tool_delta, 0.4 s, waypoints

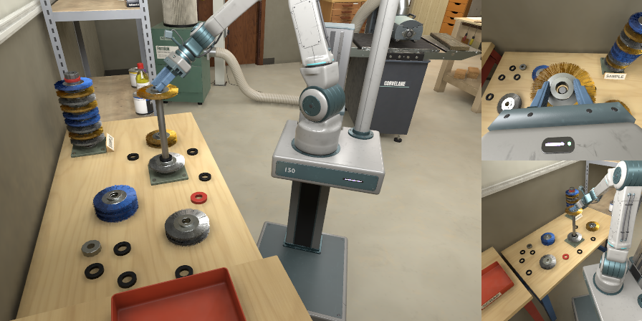R -276 375 1099, -69 64 -34, -44 0 90, 47. Base. Camera 730, 1 52 85, 100 -1 0

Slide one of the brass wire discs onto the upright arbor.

R383500598500500500490 B500500500
